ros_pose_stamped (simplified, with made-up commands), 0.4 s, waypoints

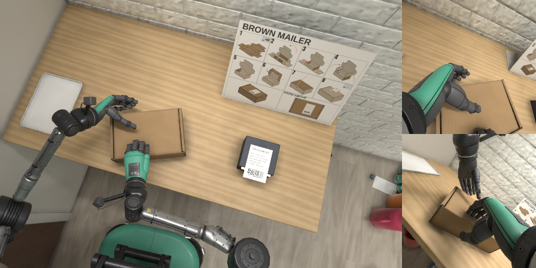R 501 30 929, 36 12 -92, 88 28 38, 51, tips 15 14 124, 21 80 125, 4 79 125, -13 80 122, -27 82 109. L 638 72 960, 3 -79 -61, -89 -30 34, 85, tips 14 4 125, 21 -97 126, 4 -97 126, -13 -97 122, -27 -95 107. Base. Camera 381 -216 1874, 25 5 -97, 21 -98 0
right_pose: {position: {x: 0.5014, y: 0.0301, z: 0.9286}, orientation: {x: 0.577, y: 0.793, z: 0.159, w: 0.112}}
right_gripper: {position: 0.0505}
right_thumb: {thumb_x: 0.0150, thumb_y: 0.0139, thumb_z: 0.1242}
right_index: {index_x: 0.0213, index_y: 0.0795, index_z: 0.1251}
right_middle: {middle_x: 0.0041, middle_y: 0.0794, middle_z: 0.1249}
right_ring: {ring_x: -0.0125, ring_y: 0.0799, ring_z: 0.1218}
right_little: {little_x: -0.0272, little_y: 0.0815, little_z: 0.1093}
left_pose: {position: {x: 0.6377, y: 0.0721, z: 0.9605}, orientation: {x: 0.769, y: -0.464, z: 0.244, w: 0.367}}
left_gripper: {position: 0.0855}
left_thumb: {thumb_x: 0.0145, thumb_y: 0.0035, thumb_z: 0.1246}
left_index: {index_x: 0.0212, index_y: -0.0971, index_z: 0.1256}
left_middle: {middle_x: 0.0044, middle_y: -0.0968, middle_z: 0.1256}
left_ring: {ring_x: -0.0129, ring_y: -0.0974, ring_z: 0.1220}
left_little: {little_x: -0.0272, little_y: -0.0954, little_z: 0.1068}
base: {forward: 0.0000, left: 0.0000, turn_left: 0.000}

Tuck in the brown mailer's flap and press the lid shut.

right_pose: {position: {x: 0.4996, y: 0.0272, z: 0.9432}, orientation: {x: 0.573, y: 0.798, z: 0.156, w: 0.108}}
right_gripper: {position: 0.0402}
right_thumb: {thumb_x: 0.0150, thumb_y: 0.0209, thumb_z: 0.1242}
right_index: {index_x: 0.0213, index_y: 0.0725, index_z: 0.1251}
right_middle: {middle_x: 0.0041, middle_y: 0.0724, middle_z: 0.1254}
right_ring: {ring_x: -0.0125, ring_y: 0.0749, ring_z: 0.1218}
right_little: {little_x: -0.0272, little_y: 0.0745, little_z: 0.1093}
left_pose: {position: {x: 0.6262, y: 0.0850, z: 0.9793}, orientation: {x: 0.771, y: -0.469, z: 0.244, w: 0.356}}
left_gripper: {position: 0.0763}
left_thumb: {thumb_x: 0.0154, thumb_y: -0.0025, thumb_z: 0.1246}
left_index: {index_x: 0.0212, index_y: -0.0906, index_z: 0.1256}
left_middle: {middle_x: 0.0044, middle_y: -0.0903, middle_z: 0.1256}
left_ring: {ring_x: -0.0129, ring_y: -0.0914, ring_z: 0.1220}
left_little: {little_x: -0.0272, little_y: -0.0879, little_z: 0.1088}
base: {forward: -0.0001, left: 0.0001, turn_left: 0.000}
